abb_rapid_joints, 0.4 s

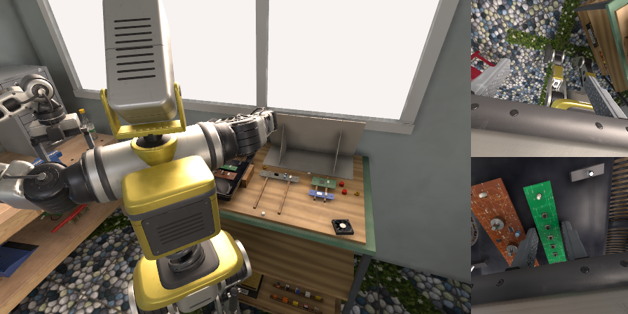R joints 66 44 -87 77 -105 75 -10, 490 -285 39, -3 -4 -100, 70 -71 1, 37. L joints 119 65 -86 130 -61 104 -110, 290 230 370, 0 0 -100, 0 -100 0, 110. Torso joints 455. Base. Camera -498 26 768, 77 -32 -56, -41 -91 -5
T_ROB_R: MoveAbsJ [66.0,44.1,-87.0,76.5,-104.8,75.4,-10.1], vmax, fine, tool0;
T_ROB_R: g_MoveTo 36.8;
T_ROB_L: MoveAbsJ [118.5,64.8,-86.0,130.3,-61.0,104.1,-110.4], vmax, fine, tool0;
T_ROB_L: g_MoveTo 110.0;
Set_torso [455.1];
Set_base [0.0,0.0,0.0];

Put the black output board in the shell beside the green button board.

T_ROB_R: MoveAbsJ [67.9,48.6,-85.7,82.3,-103.2,77.9,-9.3], vmax, fine, tool0;
T_ROB_R: g_MoveTo 59.7;
T_ROB_L: MoveAbsJ [118.6,64.7,-86.0,130.3,-60.9,104.1,-110.2], vmax, fine, tool0;
Set_base [-0.2,0.0,0.0];
